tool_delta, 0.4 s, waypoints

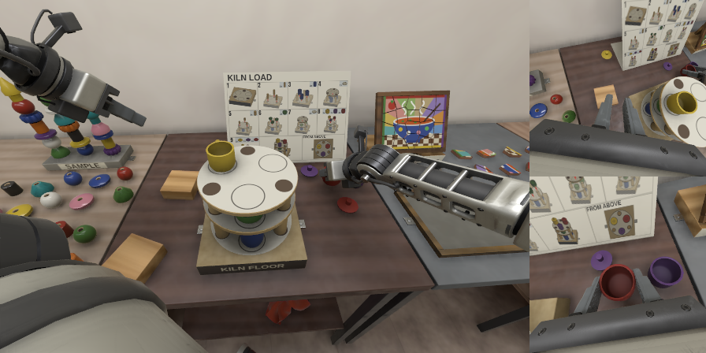R 198 405 461, -10 71 70, 99 0 15, 54. L -260 196 385, 31 77 56, 88 0 -48, 19. Base. Head 32 43. Camera 472, 0 68 74, 100 0 0

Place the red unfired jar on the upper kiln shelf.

R569432391509501493494 L500500500 B500500500 E500499
